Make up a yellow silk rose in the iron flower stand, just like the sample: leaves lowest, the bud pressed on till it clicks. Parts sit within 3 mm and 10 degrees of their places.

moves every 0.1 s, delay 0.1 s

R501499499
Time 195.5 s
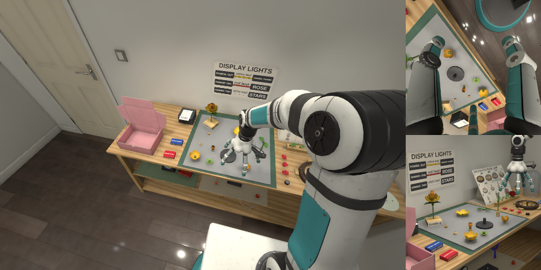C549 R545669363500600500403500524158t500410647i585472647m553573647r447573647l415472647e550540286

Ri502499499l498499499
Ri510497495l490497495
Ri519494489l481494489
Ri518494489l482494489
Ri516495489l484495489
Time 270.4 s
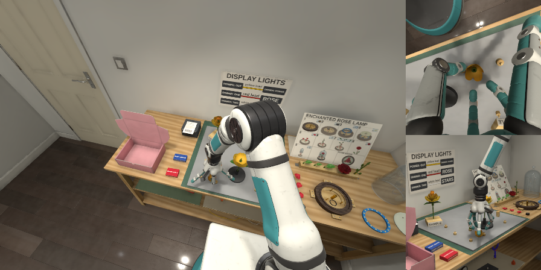C549 R514717364501600501494500600056t500464647i612464630m522529647r478529647l387463629e531566314

hold
hold
R500499499
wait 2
R501505500
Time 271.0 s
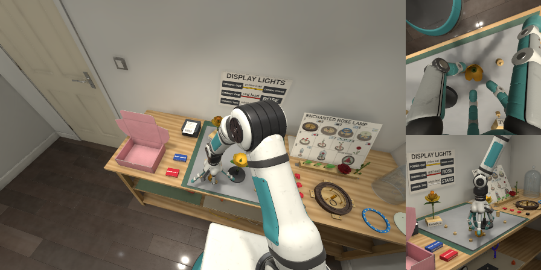C549 R514717364500600500494500600056t500464647i612464630m522529647r478529647l387463629e531566314

R501511501
R500514501
R500515500t500502500i501499499m499499500r501499500
R501512499t500505500m497496500r503496500
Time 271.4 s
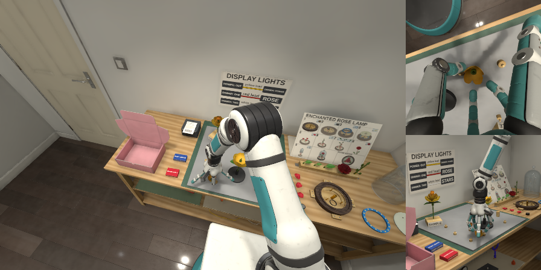C549 R514723365500600500494500600056t500464647i612464630m522529647r478529647l387463629e530571318

R501509498t500505500
Rt500505500i501500499m497496500r503496500
Rt500505500m497496500r503496500
Rt500505500m497496500r503496500
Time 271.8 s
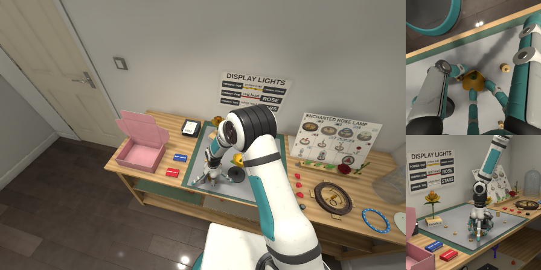C549 R514726364500600500494500600046t500470647i612463630m518525647r481525647l387463629e530573319

Rt500505500m497496500r503496500
Rt500502499m499499499r502498499
Rt500504498i499500501m498498498r502497498l503501503
Ri498501502l505502504
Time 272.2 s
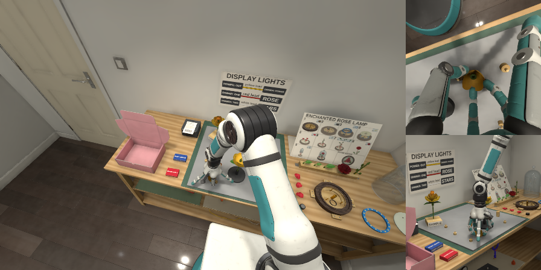C549 R514726364500600500494500600042t500472647i611464631m518524647r483523647l388463630e530573319

Ri497501503l505502504
R501498499l504501503
R501492499i497501502l505502504
R501483499500501500500
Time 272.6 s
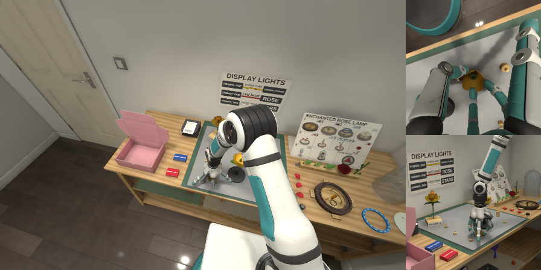C549 R514725364500600500494500600042t500472647i608465634m517524646r482523647l394466635e530572318

R503471498
R507462497500501500500i496501503l503501502
R512456495500502500500
R517454493500503500500
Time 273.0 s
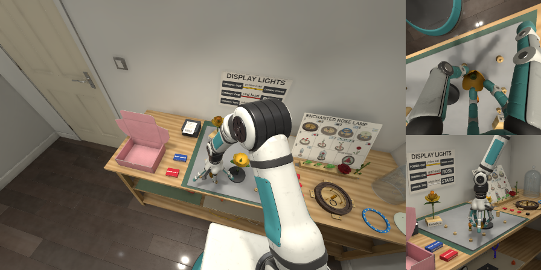C549 R517709363500600501497499600042t500472647i604466637m517524646r482523647l398467638e534561310

R521454493500503500500
R523455495499503500500
R525457498
R528459502500501499500
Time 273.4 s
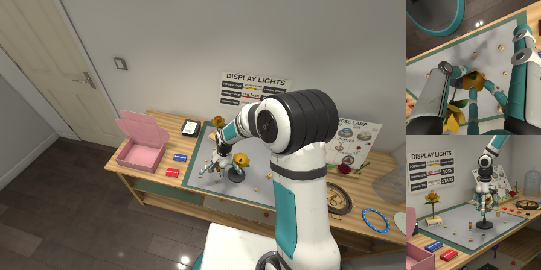C549 R527690362499600500501500600042t500472647i602467638m517524646r482523647l398467638e542548298

R531461507500500499500
R533465512500498500500
R536472516500497500500
R537480518500497499500
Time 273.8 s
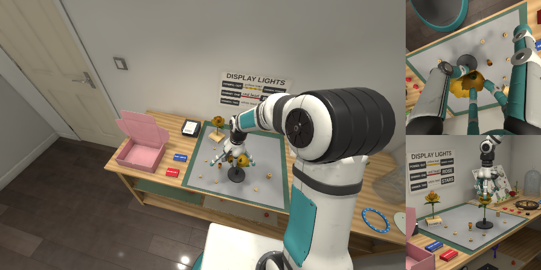C549 R541675367500600501498499600042t500472647i602467638m517524646r482523647l398467638e549543292

R533490517500498499500
R527498513500498500500
R517503507
R508505502
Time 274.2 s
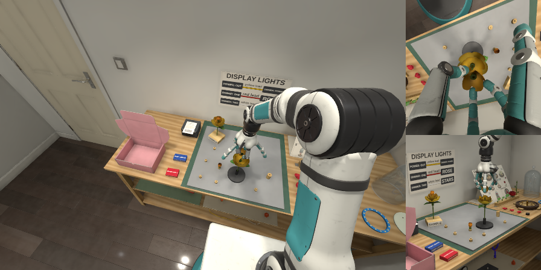C549 R552673373499600500495500600042t500472647i602467638m517524646r482523647l398467638e553545294

R502504500i499500500r503498499
R501502499
hold
hold
